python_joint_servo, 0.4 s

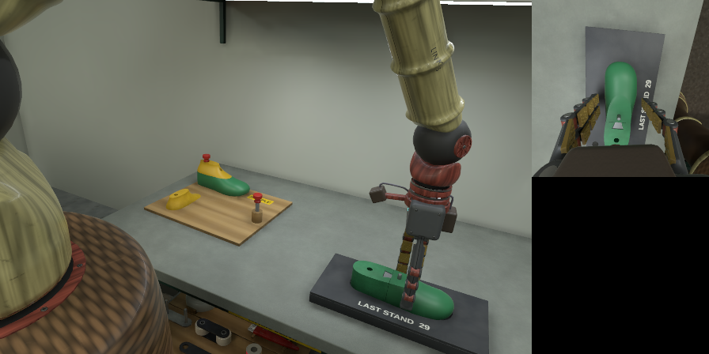R joints 23 35 34 79 0 32 47, 594 -237 57, -1 0 -100, -94 -34 1, 85. Torso joints 350. Camera -13 -398 495, 70 60 -38, 66 -75 4
arm.servo_j([0.397, 0.607, 0.598, 1.374, -0.007, 0.565, 0.827])
arm.gripper.move(0.085)
torso.move(0.350)

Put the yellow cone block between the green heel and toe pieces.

arm.servo_j([0.293, 0.465, 0.600, 1.481, -0.007, 0.597, 0.806])
